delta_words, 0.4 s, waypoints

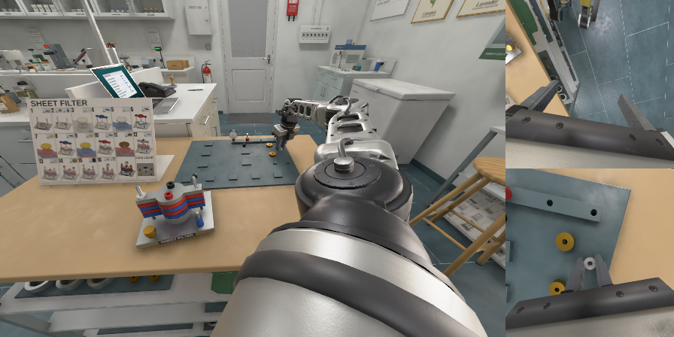R 131 390 711, -13 97 23, 87 0 50, 20. L -429 42 -113, 0 100 0, -47 0 -88, 110. Base. Head -62 36. Camera 1213, 0 59 81, 100 0 0

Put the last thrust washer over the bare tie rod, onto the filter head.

R left 7 up 14 near 8 tipaway 0 close 19 L right 0 B500500500
